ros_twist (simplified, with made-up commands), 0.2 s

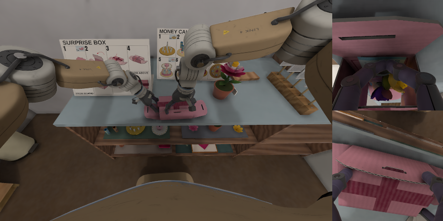R 421 -87 914, 12 4 -99, -22 98 1, 106, tips 0 -61 146, 0 61 147. L 484 4 848, 1 -55 -83, 100 1 1, 0, tips 0 4 145, 0 -6 146. Base. Head -3 53. Camera 98 -4 1336, 60 -4 -80, -6 -100 0

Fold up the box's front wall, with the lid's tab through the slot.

right_twist: {linear: {x: -0.010, y: 0.006, z: -0.001}, angular: {x: 0.04, y: 0.00, z: -0.12}}
right_gripper: {position: 0.107}
right_thumb: {thumb_x: 0.000, thumb_y: 0.000, thumb_z: 0.000}
right_index: {index_x: 0.000, index_y: 0.000, index_z: 0.000}
left_twist: {linear: {x: 0.000, y: 0.000, z: 0.000}, angular: {x: 0.00, y: 0.00, z: 0.00}}
left_gripper: {position: 0.000}
left_thumb: {thumb_x: 0.000, thumb_y: 0.000, thumb_z: 0.000}
left_index: {index_x: 0.000, index_y: 0.000, index_z: 0.000}
cmd_vel: {linear: {x: 0.000, y: 0.000}, angular: {z: 0.00}}
head: {pan: 0.00, tilt: 0.00}
